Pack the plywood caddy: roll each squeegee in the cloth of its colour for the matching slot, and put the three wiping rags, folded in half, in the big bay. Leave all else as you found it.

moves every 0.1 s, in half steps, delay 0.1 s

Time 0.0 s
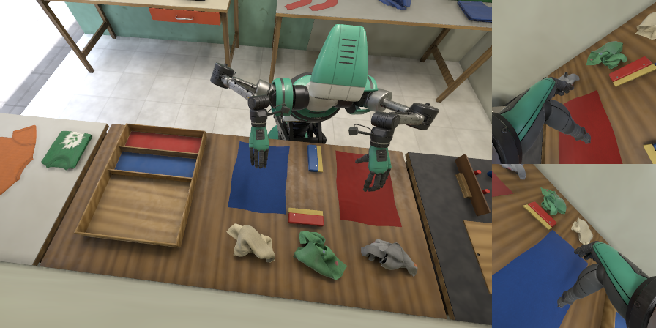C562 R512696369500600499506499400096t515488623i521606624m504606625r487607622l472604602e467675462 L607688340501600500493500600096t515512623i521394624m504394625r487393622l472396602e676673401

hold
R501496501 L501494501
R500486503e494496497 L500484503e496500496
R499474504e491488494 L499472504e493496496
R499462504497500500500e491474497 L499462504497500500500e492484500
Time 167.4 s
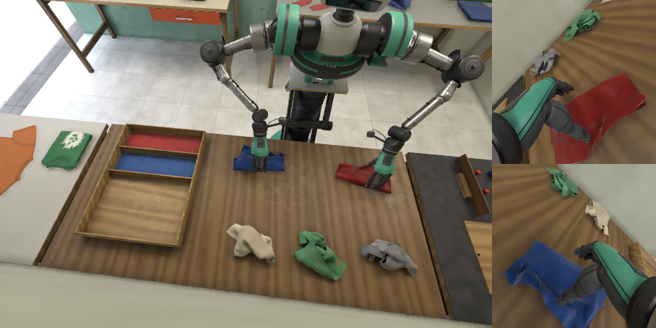C562 R515728379503600499501499400096t515490624i521604625m504603625r487604622l472602604e460650463 L638729360496600500531501595096t515511623i521397625m504395626r487395621l472396603e707643432

R501524501 L499524499
R500522500 L501520499
R499518501 L500518500
R500512503 L500514500
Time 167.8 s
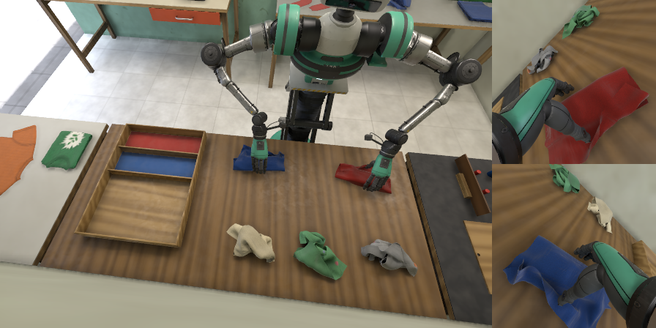C562 R515733379503600499501499400096t515490624i521604625m504603625r487604622l472602604e460652463 L638734360496600500531501595096t515511623i521397625m504395626r487395621l472396603e706645431

R501508501 L500510500
R500504500
hold
hold
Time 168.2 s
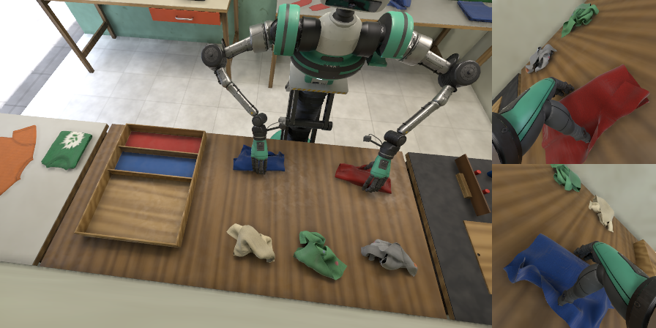C562 R516734379503600499501499400096t515490624i521604625m504603625r487604622l472602604e461652463 L638735360496600500531501595096t515511623i521397625m504395626r487395621l472396603e705646431

hold
R500500500t500506500i500494500m500495500r500495500l500496502 Lt500492501i500504500m500504500r500506500l500503502
Li500504500
Rt500506500i500494500m500495500r500495500 Lt500493501m500504500r500506500l500502501
Rt500506500i500495500m500495500r500495500 Lt500495500m500504500r500506500l500503502
Rt500507500i500494500m500495500r500495500l500499501 Lt499495500m500504500r500506500l500504502
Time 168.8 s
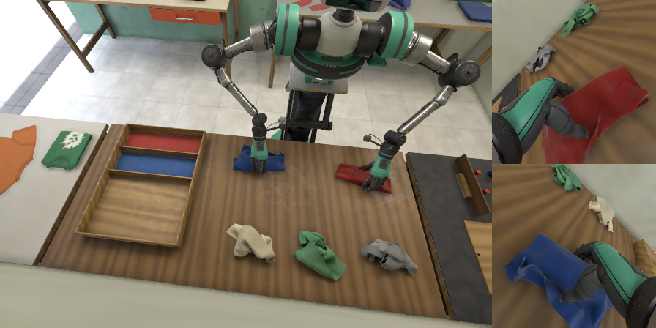C562 R516734379503600499501499400085t515497624i521597625m504598625r488599622l472598606e461652463 L638735360496600500531501595086t516503625i520405627m504399625r487401621l472400605e705646431

Rt500506500i500494500m500495500r500495500 Li501495498m500504500r500506500l500505502
Rt500506500i500494500m500495500r500495500l500498501 Lt500496500i501491498m500505500r500506500l500503501
Rt500506500i500494500m500495500r500495500l500495502 Lt500495500m500505500r500506500l500502501
Rt500506500i500494500m500495500r500495500 Li500493498m500505500r500506500l500503502
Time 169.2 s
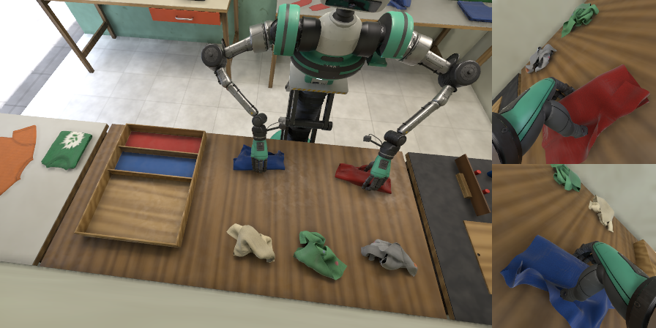C562 R516734379503600499501499400072t515504624i521590625m504592625r488592622l472596607e461652463 L638735360496600500531501595080t515498624i521402626m504405625r487409621l472405607e705646431

Rt500505500i500494500m500495500r500495500l500496502 Lt500496500m500505500r500506500l501509502
Rt500506500i500494500m500495500r500495500l500495501 Lt500496500m500505500l501502501
Rt499501500i500494500m500495500r500495500l500492501 Lm500505500r500505500l500503501
Ri500494500m500495500r500495500l500495500 Lt500495500m500505500r500505500l500507500
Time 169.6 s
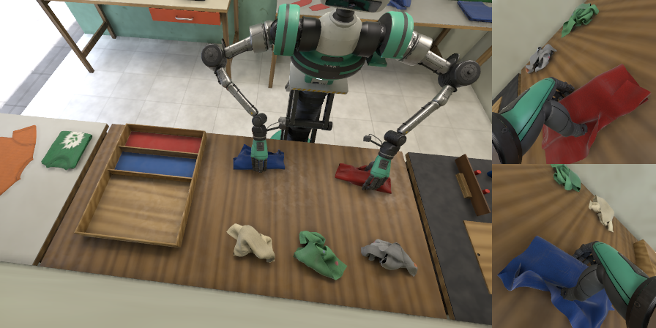C562 R516734379503600499501499400068t516504624i521587625m504588625r488588622l473588609e461652463 L638735360496600500531501595077t515496624i521398625m504411625r487412621l473409608e705646431

Ri500494500m500495500r500495500l500500499 Lm500505500r500505500l500507501
Rt500503500i500494500m500495500r500495500l499503498 Lt499500500m500505500r501505500l500505500
Rm500495500r500495500l499504498 Lt499500500m500505500r501505500l500505500
Rt500503501m500495500r500495500l499504498 Lr500505500l500504500
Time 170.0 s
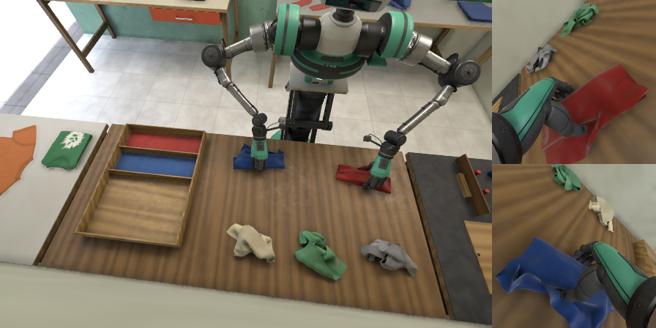C562 R516734379503600499501499400068t516501624i521583625m504585625r487585622l473582611e461652463 L638735360496600500531501595076t516497624i521398625m504414626r487415621l473417609e705646431

Ri500495500r500495500l499504498 Lm500505499r500505500l500504500
Rt499503500i500495500m500495499r500495500l499508498 Lt500498500m500505499r500505500l500505500
Rt499503500i500495500m500494499r500495500 Lm500505500r500505500
Rt499503500i500495500r500495500 Lm500505500r500505500l500505500
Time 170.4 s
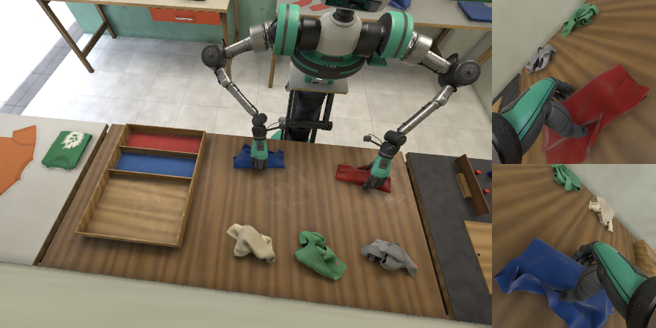C562 R516734379503600499501499400068t516498624i521581625m503582625r487582622l473586610e461652463 L638735360496600500531501595077t516500624i521398625m504417625r487419622l472422609e705646431

Rr500495500 Lm500505500r500505500l500505500
Ri500495500m501495500r500495500 Lm500505500l500505500
Rt499503501i500495500m501495500r500495500 Lt498497501m500505500r500505500l500505500
Rr500494500 Lm500506500r501505500l500505500
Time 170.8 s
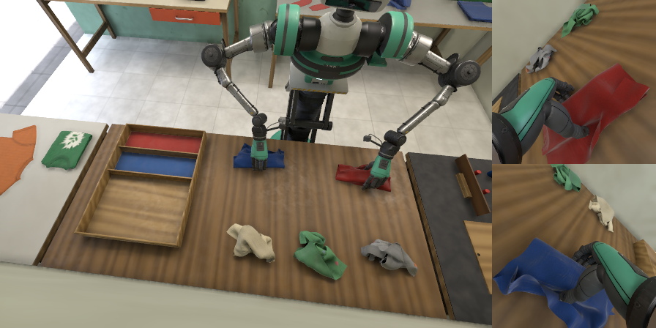C562 R516734379503600499501499400068t516497624i521579626m504580626r487580622l472590609e461652463 L638735360496600500531501595078t517501624i521398625m504419626r487422622l472426609e705646431

Rt499503501i500495500m500494500 Lt498497500r501505500l501505500
Rt499503501i500494500m500494500r501494499 Lt498498500m501506499r500506500l501506500
Rr501494499 Lm501506499
Rt500504501i500494500m500493499r500494499 Lr500506500l500506500
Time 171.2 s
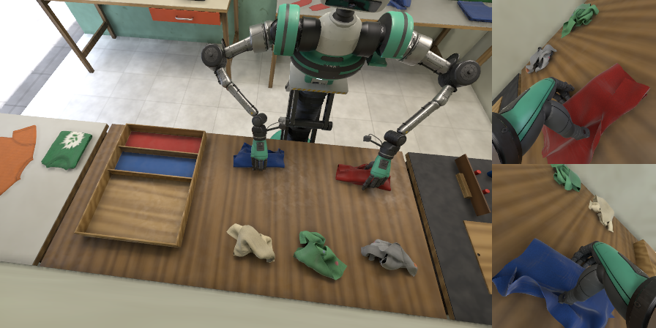C562 R516734379503600499501499400069t515492623i521576626m504576626r487576622l472590609e461652463 L638735360497600500531501595079t518504624i521398625m504422626r487425622l472430609e705646431

Rt500504501i500493499m500493499r500494500 Lm500506500r501506499l500506500
Ri500492499m500493499 Lr501507499l501506500
Ri500492499m500493499r500494499 Lt497496501m500506500l501501499
Rm500498499r500493499 Lm500502499r500503500l501496500
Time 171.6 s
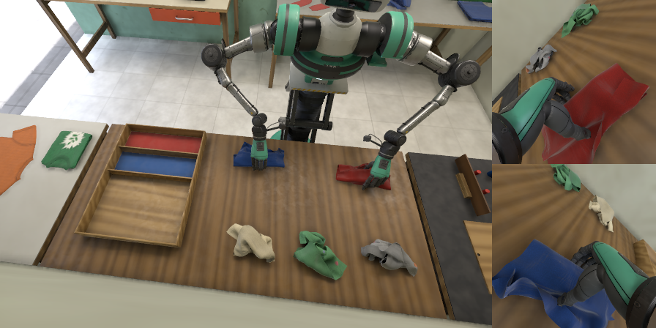C562 R516734379503600499501499400069t516489623i521573626m504573626r487573622l472590609e461652463 L638735360497600500531501595080t519506624i521398625m504425626r487428622l471433610e705646431

Rt499512503i500496499m500497499r500492499 Lt497487502i500503501m500504499r500488499l501481499
Rt499521503i500492498m500495498r501494499 Lt498477502i500507502m500505498l500482500
Rt499530503i500487497m500493498r501495499l500499500 Lt499471501i500510502m501508497
Rt499531503m501492498 Lm501510497
